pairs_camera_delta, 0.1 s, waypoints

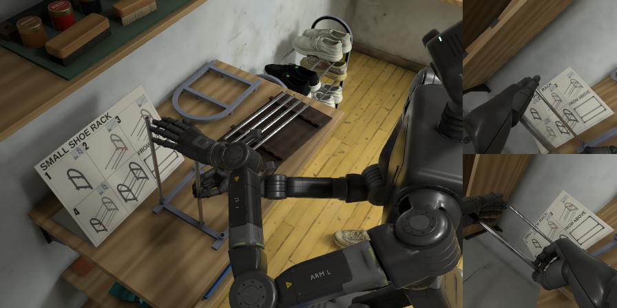R -88 104 1270, -77 44 -47, -63 -64 44, 8, tips 15 35 125, 21 59 125, 4 57 125, -13 55 121, -27 55 109. L -123 -3 1197, -44 35 83, 68 73 6, 30, tips 55 -104 75, 27 -144 96, 5 -154 102, -18 -145 98, -39 -120 89. Base. Camera 1170, 0 -69 -73

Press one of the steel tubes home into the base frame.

R: position x=-1 y=+0 z=+1 rotation rx=+0.5 ry=+0.4 rz=-0.4 grip=+6 thumb thumb_x=+0 thumb_y=-2 thumb_z=+0 index index_x=+0 index_y=+3 index_z=+0 middle middle_x=+0 middle_y=+5 middle_z=+0 ring ring_x=+0 ring_y=+3 ring_z=+0 little little_x=+0 little_y=+5 little_z=+0 | L: position x=+0 y=-18 z=-21 rotation rx=+0.5 ry=-1.2 rz=+0.3 grip=-1 middle middle_x=+0 middle_y=+1 middle_z=+1 little little_x=-1 little_y=-2 little_z=-3 | base forward=+0 left=-1 turn_left=+0.0
